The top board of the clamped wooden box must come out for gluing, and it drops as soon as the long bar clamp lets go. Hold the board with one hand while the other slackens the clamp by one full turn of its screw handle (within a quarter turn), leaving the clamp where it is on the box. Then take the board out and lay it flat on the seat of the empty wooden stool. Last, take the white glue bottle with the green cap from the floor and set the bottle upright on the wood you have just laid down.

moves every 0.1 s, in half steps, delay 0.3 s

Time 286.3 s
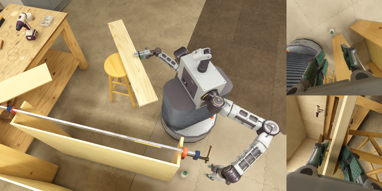C560 R464872584402502482502600500045e595884529 L595855297475596516442499418051e685802353

R505490516507488478478e514478571 L486596495473526488508e476492471
R491490517507488478500 L486594499473526488500e474494470
R489490517507488478483 L486592503475526487508e472494468
R493490514507490480500 L488590505477528487500e464496462
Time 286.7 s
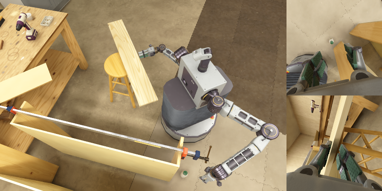C560 R475871587404514477514599503025e606878536 L592877294486599502428491431069e682800348

R493492510505492484500 L489590509477528487508e464498462
R486494501 L489586511477528489500e457500461
R478498493 L489586515477530489508e456508461
R467498484 L491584517479530489500
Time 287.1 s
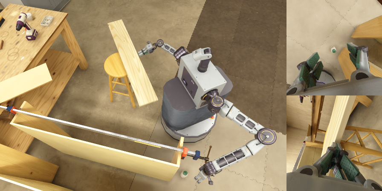C560 R473869590409530470529595510000e606873552 L589898294495599486415488449083e675799341

R459498480500500500500 L493584520481530491508
R452500475 L495582524481530491500
R446500473 L495580524481532491509
R444504471 L496576528481534491500
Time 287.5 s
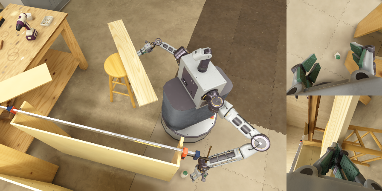C560 R470868590411534469532594511000e603872557 L587914296498596473406489468097e665800332

R442504469 L498576530483534491500
R444504471 L498576534486534493500
R446504473 L500574534486534495500
R457504479 L500572536486534497500
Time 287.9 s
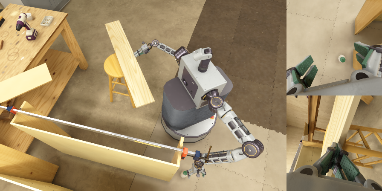C560 R460868586411534469532594511000e598873561 L585934301496591459400494496112e652804324

R469504484 L502570538488536497500e439550490
R496502496 L504570540488536499500
R521496509 L509572542488538501500
R533472516 L507570544490538503500
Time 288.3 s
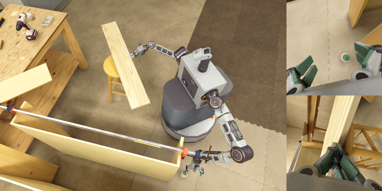C560 R451868581411535469533594512000e592874564 L585950308488586451402499521112e636812319

R535446516 L508564540490536505500
R529436514 L510564539492536504500
R525442513e505490512 L510562539492536506500
R519448509 L510554533495532508500
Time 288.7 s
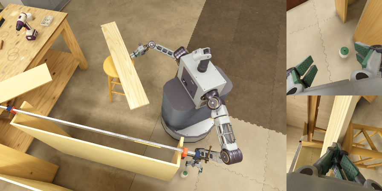C560 R454866582411534469532594511000e594873563 L585965316475582449411502546112e625824319

R512458503 L510544527495526508500e495548522
R506476502 L507530520496518506500e509536519
L507520516498512504500e511524513
R502498502 L502508506
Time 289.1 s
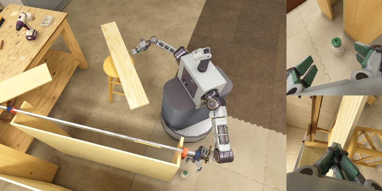C560 R459854585411534469532594511000e596871566 L587978324458578453426501567112e618838323

hold
hold
hold
hold
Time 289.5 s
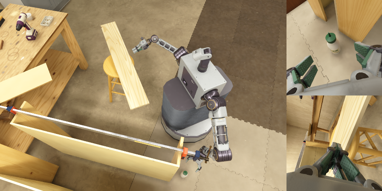C560 R460851585411534469532594511000e596870567 L588984327451575456433500574112e620844326

hold
L500496502
R500498498 L498496502
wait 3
L494508492500500500497e504506504
